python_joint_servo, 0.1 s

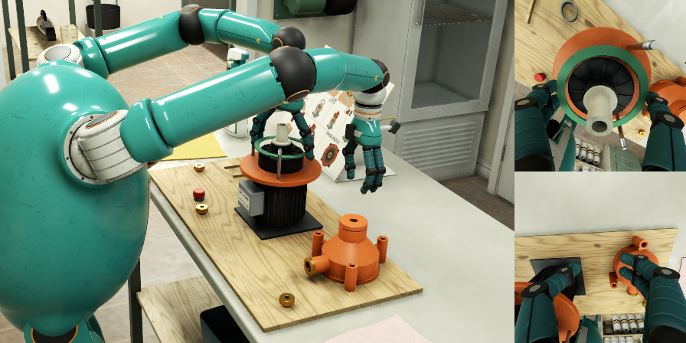R joints 122 46 -118 66 129 -74 121, 582 -189 161, -1 -1 -100, 0 -100 1, 55, tips 0 -37 146, 12 36 146, -12 36 146. L joints 115 29 -78 78 -74 92 14, 460 -43 204, 0 2 -100, 51 -86 -2, 124, tips 0 75 145, 12 -66 147, -12 -66 147. Torso joints 473. Base. Camera -228 -1359 813, 39 82 -42, 91 -42 4
right.servo_j([2.128, 0.801, -2.065, 1.150, 2.251, -1.295, 2.112])
right.gripper.move(0.055)
right.move_thumb(0.000, -0.037, 0.146)
right.move_index(0.012, 0.036, 0.146)
right.move_middle(-0.012, 0.036, 0.146)
left.servo_j([2.005, 0.506, -1.360, 1.357, -1.285, 1.614, 0.246])
left.gripper.move(0.124)
left.move_thumb(0.000, 0.075, 0.145)
left.move_index(0.012, -0.066, 0.147)
left.move_middle(-0.012, -0.066, 0.147)
torso.move(0.473)
base.move(0.000, 0.000, 0.000)

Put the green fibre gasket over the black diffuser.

right.servo_j([2.127, 0.801, -2.065, 1.150, 2.251, -1.295, 2.110])
right.gripper.move(0.056)
right.move_thumb(0.000, -0.037, 0.145)
left.servo_j([2.005, 0.507, -1.359, 1.356, -1.284, 1.614, 0.245])
left.gripper.move(0.110)
left.move_thumb(0.000, 0.068, 0.148)
left.move_index(0.012, -0.061, 0.148)
left.move_middle(-0.012, -0.059, 0.148)
